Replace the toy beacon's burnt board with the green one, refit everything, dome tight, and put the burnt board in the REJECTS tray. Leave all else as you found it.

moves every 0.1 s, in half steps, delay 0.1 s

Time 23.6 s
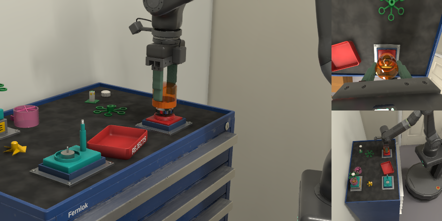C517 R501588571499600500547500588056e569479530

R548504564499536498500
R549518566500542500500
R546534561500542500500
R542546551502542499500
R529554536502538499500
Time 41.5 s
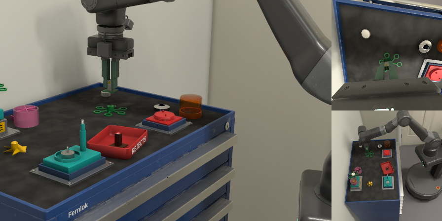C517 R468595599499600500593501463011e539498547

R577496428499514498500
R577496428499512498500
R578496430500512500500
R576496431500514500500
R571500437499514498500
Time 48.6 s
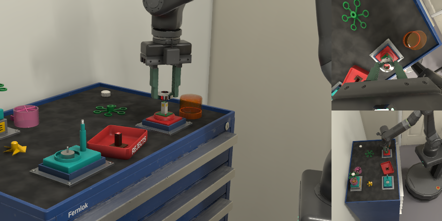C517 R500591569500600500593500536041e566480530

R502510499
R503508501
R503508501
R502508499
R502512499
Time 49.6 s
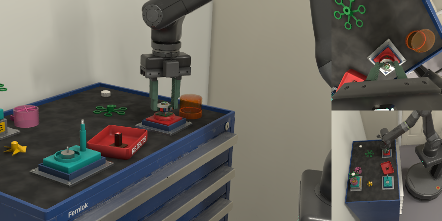C517 R500599569500600500593500536041e561482532

hold
hold
hold
hold
R502500499500500500512
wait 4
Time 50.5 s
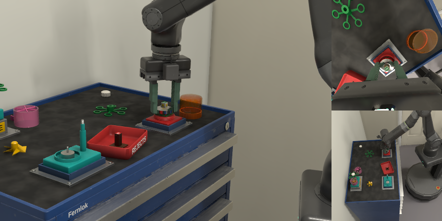C517 R500600569500600500593500536047e561482532

hold
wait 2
R503468501
R506438505500498500516
R529440531500488500500
R550460563500476500500
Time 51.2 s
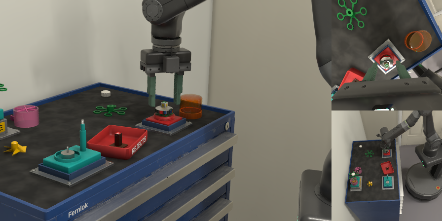C517 R501592571500600500592500538053e567480531

R562482581500468500500
R562500581500466500500
R550516563500468500500
R533524541502472499500
R517518518502484499500
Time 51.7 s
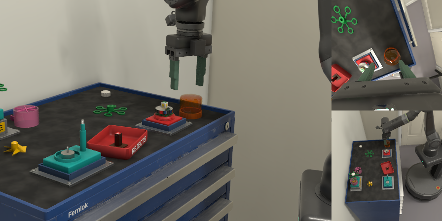C517 R515591590500600499578501563069e570480538

R505506504
R502498499
R502498499501500502500
hold
hold
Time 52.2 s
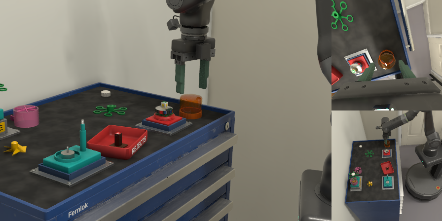C517 R517592591500600500575500567069e570480538

R501526497
R501552497
R501556497
R502544499
R502524499
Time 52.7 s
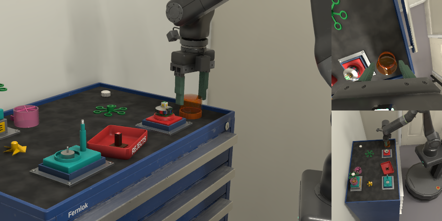C517 R517602591500600500575500567069e565483542

R502508499
hold
R502498499500500500460
R502498499500500500460
R502498499500500500460
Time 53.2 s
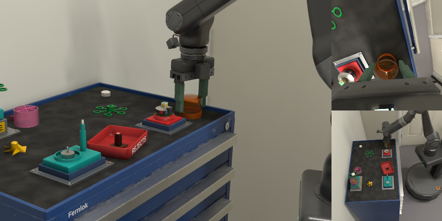C517 R517605591500600500575500567068e564483542

R502498499500500500460
R502498499500500500490
R501498497500500500490
R501498497500500500490
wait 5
R502488499
R501472497500498500500
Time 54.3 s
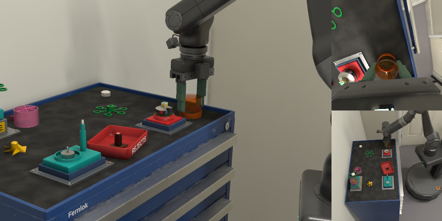C517 R517604591500600500575500567056e564483542

R495448489500492500500
R486432476500484500500
R470436455500478500500
R454452437500474500500
R446468428500472500500
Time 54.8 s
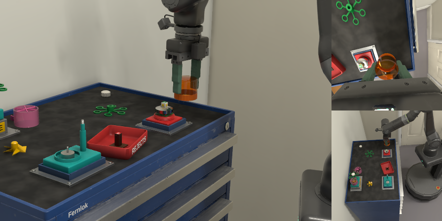C517 R510589582500600500563500578056e570479534

R447482430500474500500
R459494443500478500500
R473502460498482501500
R488504482498488501500
R498502494
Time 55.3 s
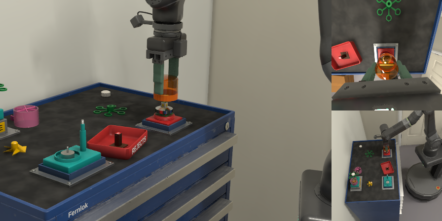C517 R500587570500600500547500588056e568479530

hold
hold
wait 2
R501498502
hold
hold
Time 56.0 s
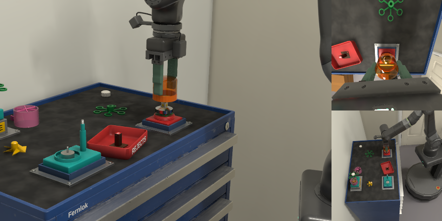C517 R500587570500600500547500589056e567480530

hold
R503516498
R503532498
R502538499
R500534500
R502524499
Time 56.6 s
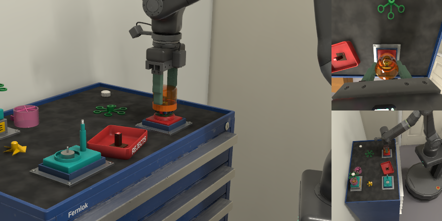C517 R500594570500600500547500589056e565481531

R502512499
R502508499
R503508501
hold
hold
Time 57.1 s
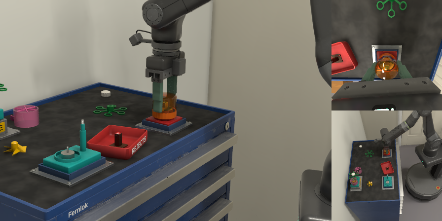C517 R500598570500600499547501589056e562482531

R502500499500520500500
R502502499500544500500
R502502499500574500500
R502502499500598500500
R502502499500606500500
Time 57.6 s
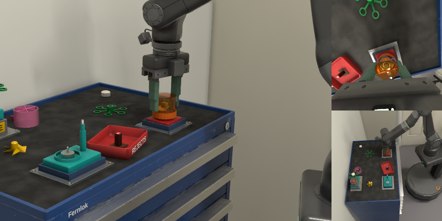C517 R500598570500600500579501562056e562482531

R502502499500608500500
R502502499500610500500
R502502499500610500500
R502502499500610500500
R502502499500610500500
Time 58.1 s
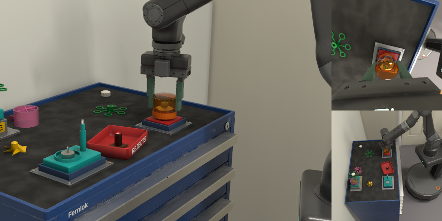C517 R500598570500600500589500455056e562482531

R502502499500610500500
R502502499500608500500
R502502499498608501500
R502502499498610501500
R502502499500610500500
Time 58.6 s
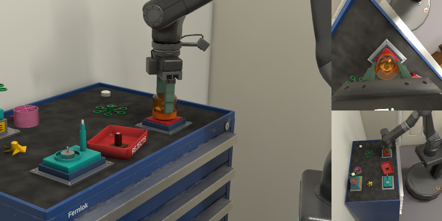C517 R500598570500600500517500401056e562482531

R502502499500610500500
R502502499498610501500
R502502499498610501500
R502502499500610500500
R502502499500610500500
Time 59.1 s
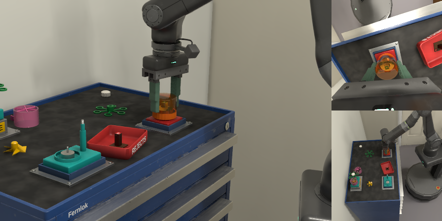C517 R500598569501600500417501444056e562482531

R502502499500608500500
R502502499501608502500
R502502499501610502500
R502502499500610500500
R502502499500610500500
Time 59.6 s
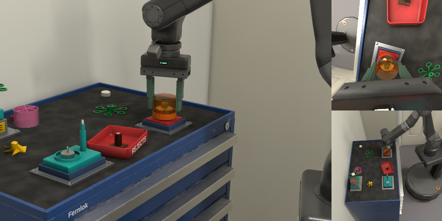C517 R500598569501600500409501542056e561482532

R502502499500610500500
R503502501501610502500
R503502501500610500500
R502502499500608500500
R502502499500600500510
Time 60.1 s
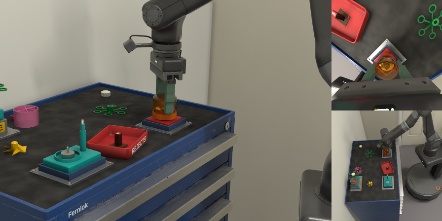C517 R500599569500600499490501599056e562482532

R502502499500562500509
R502502499500522500500
hold
hold
hold
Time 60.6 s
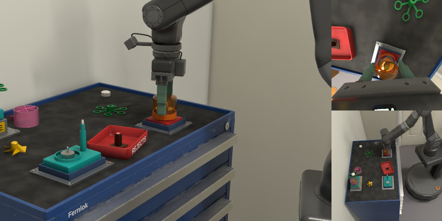C517 R500599569500600499518501598065e561482532

R503498501500494500500
R503498501500468500500
R502498499500436500500
R502498499501412502500
R502498499501398502500
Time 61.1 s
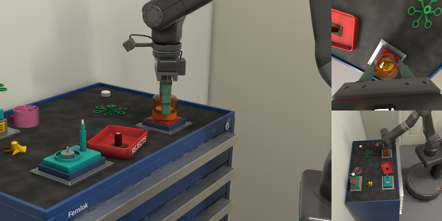C517 R500599570500600499475500597065e562482532

R502500499500392500500
R502500499500392500500
R502498499500392500500
R502498499500392500500
R502500499500392500500
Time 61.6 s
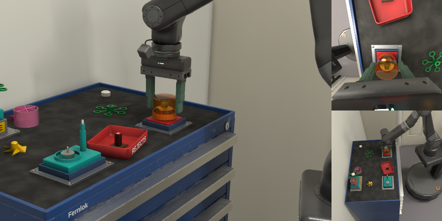C517 R500599569500600500404500528065e561482532

R502500499500392500500
R502498499500392500500
R502498499500390500500
R502498499501390502500
R503498501501392502500
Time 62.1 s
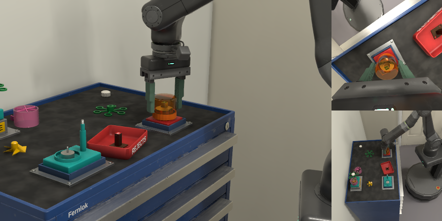C517 R500599569500600500420500439065e561482532

R503500501500392500500
R502500499500392500500
R502498499500392500500
R502498499502392499500
R502500499502392499500
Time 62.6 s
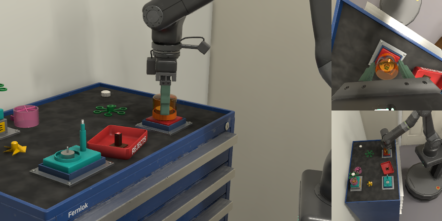C517 R500599570500600500521500402065e561482532

R502500499500392500500
R502498499500392500500
R502498499500392500500
R502498499500390500500
R503500501500390500500
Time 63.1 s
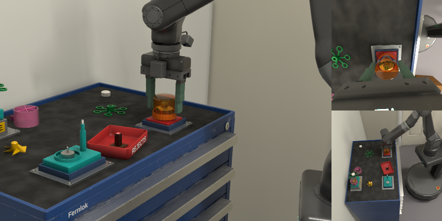C517 R500599569500600500591500459065e561482531

R502500499500392500500
R502498499500392500500
R502498499500392500500
R502498499498394501500
R502500499498404501500
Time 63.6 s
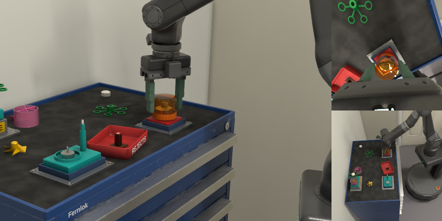C517 R500599569500600500576500565065e561482532

R503500501501422502460
R502498499501454502460
R502498499500484500460
hold
R502500499500502500490
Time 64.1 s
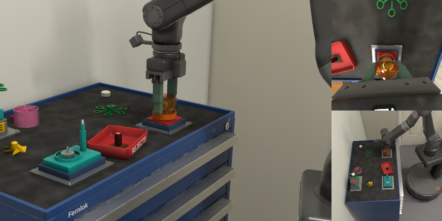C517 R500599569500600500546500589056e562482532

R502500499500502500490
R502500499500500500490
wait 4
R502500499500532500504
R502500499500566500500
R502500499500586500500
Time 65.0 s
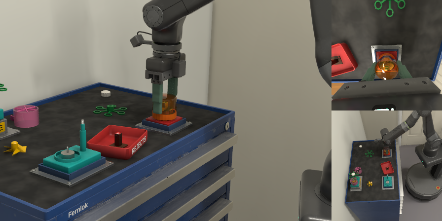C517 R500599569500600500561500579056e562482532

R502500499500596500500
R502500499500602500500
R502500499500604500500
R502500499500602500500
R503500501500602500500
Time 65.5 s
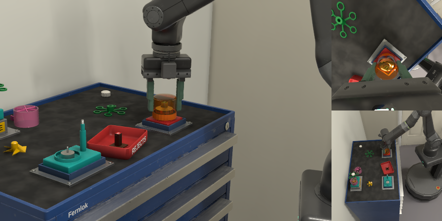C517 R500599569500600500600500498056e562482531

R503500501500604500500
R503500501500604500500
R502500499500604500500
R502500499500604500500
R502500499500602500500
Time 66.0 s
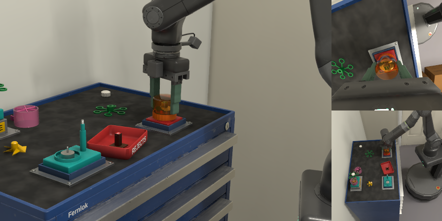C517 R500599569500600500562500421056e561482531

R502500499500602500500
R503500501500604500500
R503500501500604500500
R502500499501604502500
R502500499501604502500
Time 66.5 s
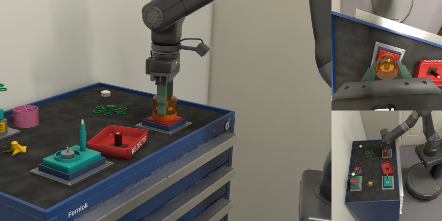C517 R500599569501600500469500405056e561482532

R502500499500602500500
R500500500500602500500
R501500502500604500500
R503500501501604502500
R502500499501604502500
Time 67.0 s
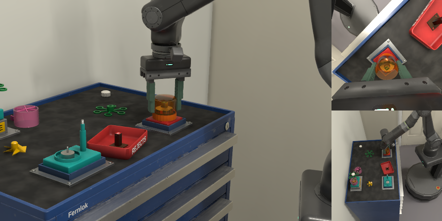C517 R500599569501600500404501473056e561482532

R502500499500602500500
R502500499500602500500
R503500501500604500500
R503500501500604500500
R502500499500604500500
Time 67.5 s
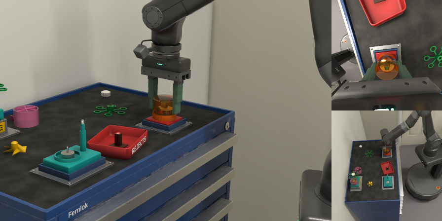C517 R500599569500600499431501573056e561482532

R502500499500602500500
R503500501500598500500
R503500501500580500500
R503500501500558500500
R500500500500536500504
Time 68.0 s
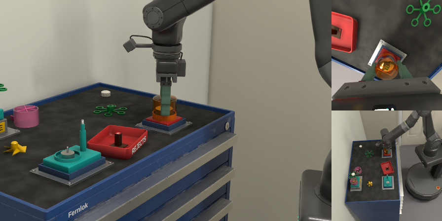C517 R500599569500600500507501600057e561482532

hold
R500500500500506500500
R500500500500506500504
hold
hold
R500500500500504500518
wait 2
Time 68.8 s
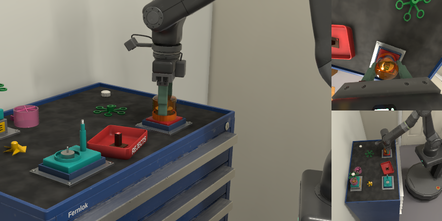C517 R500599569500600500516500599056e561482532

hold
hold
hold
R503484498
R503458498
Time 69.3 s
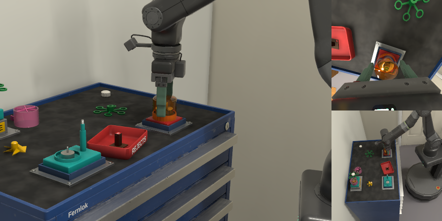C517 R500598569500600499518501598074e562482532

R503434501500500500536
R503422501
R502420499
R502420499
R502432499
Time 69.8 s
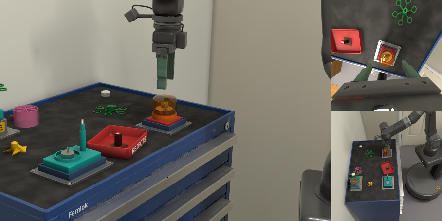C517 R500578569500600500518500598106e572478528

R502450499
R502468499
hold
hold
R500500500
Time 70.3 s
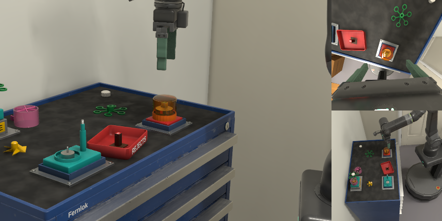C517 R500571569500600499518501598110e575477527

hold
R502498499
hold
hold
hold
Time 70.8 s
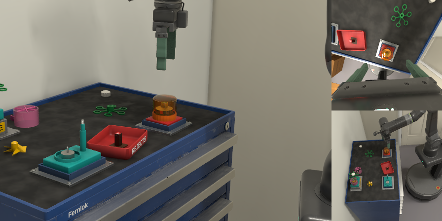C517 R500571569500600499518501598110e575477527

hold
hold
hold
hold
hold
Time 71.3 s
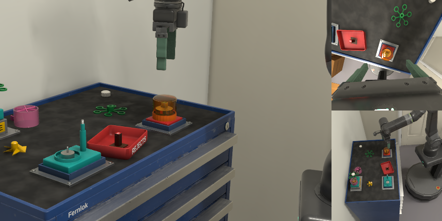C517 R500571569500600499518501598110e575477527

done
